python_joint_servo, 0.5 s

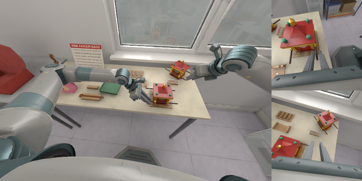R joints 71 57 -59 129 -117 88 53, 604 -267 181, 53 12 -84, 21 -98 0, 25. L joints 74 37 -89 123 -105 52 -1, 481 -24 47, 3 -61 -79, -100 -4 0, 20. Torso joints 600. Base. Camera 131 11 571, 63 10 -77, 15 -99 0
right.servo_j([1.233, 0.995, -1.030, 2.249, -2.035, 1.542, 0.928])
right.gripper.move(0.025)
left.servo_j([1.290, 0.638, -1.560, 2.149, -1.835, 0.904, -0.025])
left.gripper.move(0.020)
torso.move(0.600)
base.move(0.000, 0.000, 0.000)

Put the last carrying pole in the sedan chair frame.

left.servo_j([1.405, 0.795, -1.470, 2.236, -1.605, 0.973, -0.119])
left.gripper.move(0.047)
